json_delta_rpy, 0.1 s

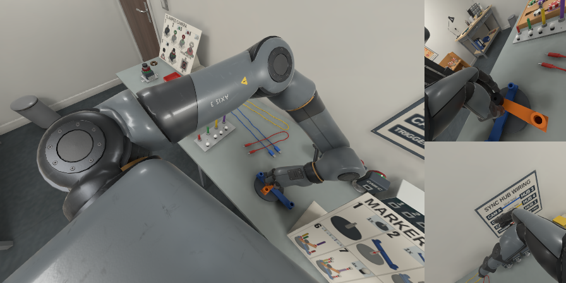R 494 -276 500, 59 67 -45, 70 -70 -12, 96, tips 17 -13 122, 29 106 123, 6 107 125, -18 107 121. L 390 -50 87, 2 1 -100, 62 -78 0, 31, tips 17 -21 124, 25 -67 125, 6 -69 125, -14 -43 57. Base. Head 37 57. Camera 105 42 635, 43 33 -84, 61 -79 0

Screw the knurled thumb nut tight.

{"left": {"rotation": {"roll": -0.3, "pitch": 0.0, "yaw": 10.5}, "grip": 0.41, "thumb": {"thumb_x": -0.1, "thumb_y": -1.5, "thumb_z": 0.0}, "index": {"index_x": 0.1, "index_y": -1.7, "index_z": -0.5}}}
